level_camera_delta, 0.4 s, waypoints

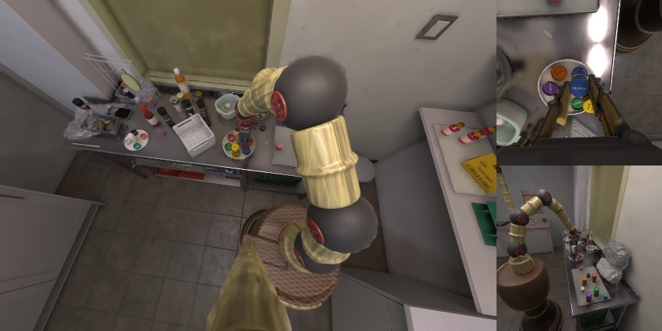R -10 802 440, 0 100 0, -13 0 -99, 40. Base. Camera 923, 0 93 36, 100 0 0

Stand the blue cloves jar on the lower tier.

R500510499500500500494
